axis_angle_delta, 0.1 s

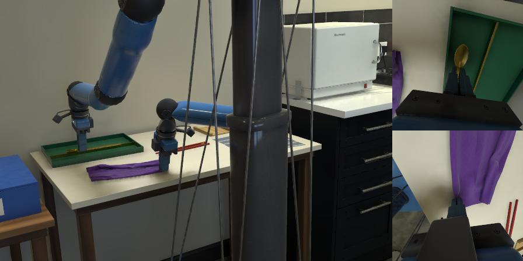R 328 -5 21, 25 -5 -97, 95 -20 26, 2. L 664 130 53, 10 -2 -99, 96 -27 10, 8. Base. Camera -932 917 568, 73 -63 -26, -66 -75 -4

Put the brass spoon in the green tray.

right position: 0.0 0.0 0.0; gripper: 0.0
left position: 1.4 -0.4 -1.7; rotation: -0.36 -0.62 0.69 1.6; gripper: 0.0
base: 0.0 0.0 0.0
